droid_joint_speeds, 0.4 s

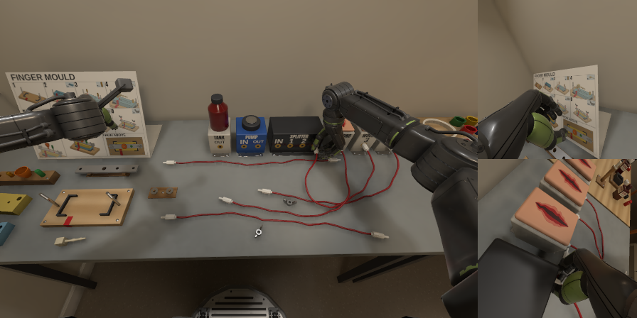R joints 75 33 -80 58 70 -92 123, 589 -285 46, 4 43 -90, -15 -89 -43, 8, tips 14 36 124, 22 58 126, 3 60 125, -13 55 122, -28 54 109. L joints 107 65 -114 120 32 -84 119, 535 365 220, 45 7 -89, -56 -75 -35, 25, tips 15 -27 124, 21 -66 125, 4 -67 125, -12 -67 121, -27 -69 109. Torso joints 460. Base. Head 0 50. Camera 98 1 575, 64 0 -77, 0 -100 0

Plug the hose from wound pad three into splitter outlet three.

[0.03, -0.17, 0.01, -0.34, 0.02, -0.02, -0.07, 1.00, 0.000, 0.000, 0.000, 0.000, 0.000, 0.000, 0.001, -0.003, -0.001, 0.000, 0.000, 0.000, 0.001, -0.002, 0.000, -0.01, -0.01, 0.00, -0.02, 0.00, 0.01, 0.00, 0.74, 0.000, 0.000, 0.000, 0.000, 0.000, 0.000, 0.000, 0.000, 0.000, 0.000, 0.000, 0.000, 0.000, 0.000, 0.000, 0.000, -0.001, 0.000, -0.002, 0.00, 0.00]
